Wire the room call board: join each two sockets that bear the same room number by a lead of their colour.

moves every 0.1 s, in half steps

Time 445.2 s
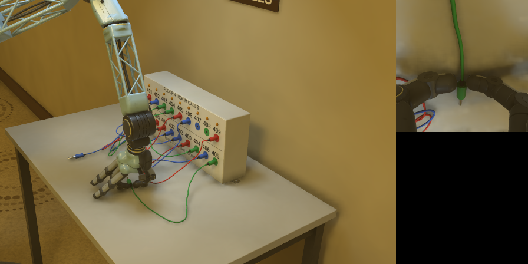C526 R440720596485596524406495465010t500481657i530622659m500515660r470621660e411555623

Rt500502501m500495500
Rt500503501m500495500
Rm500495500
Rt500503501m500496500
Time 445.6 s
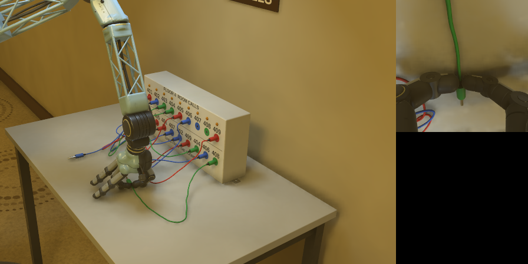C526 R440720596485596524406494465002t500484657i530622659m500510660r470621660e411555623

Rt500499501m500498499r500503497
Rt500502500i500500499m500495498r500501499
Ri500499501m500495497r500499500
Ri500498501
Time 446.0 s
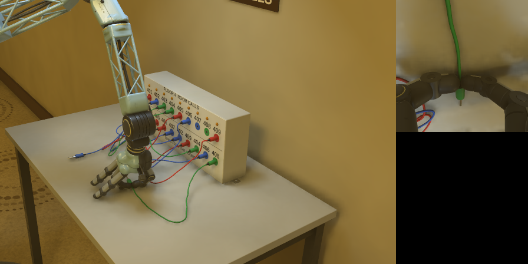C526 R440721596485596524406494465000t500485656i530620661m500508660r470619662e411555623

R498504500500500500500i500499501r500500499
hold
Ri500496503r500504497
Ri500498502
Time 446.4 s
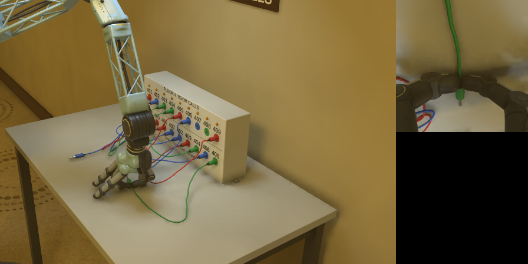C526 R440721596485596524406494465000t500485656i530621661m500508660r470614666e411555623

hold
Ri500497502r500502498
Ri500498502
R498502502
